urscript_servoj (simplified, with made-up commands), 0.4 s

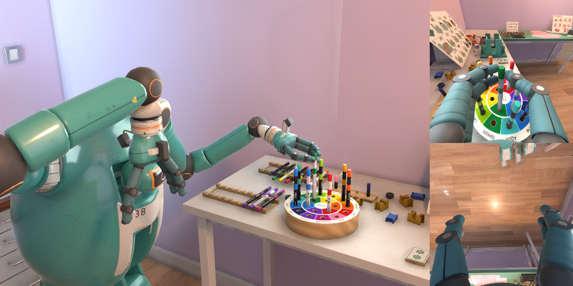R joints 108 78 -60 128 122 -99 0, 303 -189 334, 0 0 -100, 18 98 -1, 126, tips 0 -75 146, 12 74 147, -12 74 147. L joints -1 35 43 111 87 -60 49, 439 481 201, 91 -33 -23, -34 -94 -1, 8, tips 0 13 146, 12 -12 146, -12 -12 147. Torso joints 477. Base. Camera 829 -924 764, -44 84 -33, 89 45 -5
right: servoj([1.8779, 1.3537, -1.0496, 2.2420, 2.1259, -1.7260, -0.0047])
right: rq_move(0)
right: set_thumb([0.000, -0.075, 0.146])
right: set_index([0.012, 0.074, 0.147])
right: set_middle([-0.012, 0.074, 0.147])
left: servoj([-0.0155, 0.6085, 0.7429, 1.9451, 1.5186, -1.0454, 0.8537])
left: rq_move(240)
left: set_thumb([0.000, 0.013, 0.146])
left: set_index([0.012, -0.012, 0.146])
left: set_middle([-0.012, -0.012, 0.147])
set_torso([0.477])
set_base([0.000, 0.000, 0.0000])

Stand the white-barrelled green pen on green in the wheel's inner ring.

left: servoj([-0.0118, 0.8435, 0.6591, 1.9678, 1.3680, -1.1945, 1.1534])
left: rq_move(255)
left: set_thumb([0.000, 0.006, 0.143])
left: set_index([0.012, -0.009, 0.145])
left: set_middle([-0.012, -0.006, 0.145])
set_base([0.000, 0.000, -0.0001])
